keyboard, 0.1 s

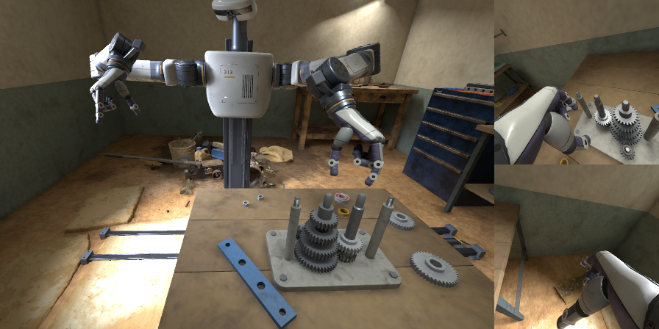R -369 162 645, 29 94 -19, -53 0 -85, 72, tips 15 -12 123, 15 106 124, 7 44 75, -10 40 66, -22 39 60. L 226 210 407, -14 96 -26, -75 7 65, 35, tips 15 -12 124, 16 -81 125, 6 -44 74, -10 -40 66, -21 -39 60. Base. Camera 386, 1 43 90, 100 -3 0

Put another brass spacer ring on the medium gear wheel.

L> d1 f16 w16 i1 e1 x1
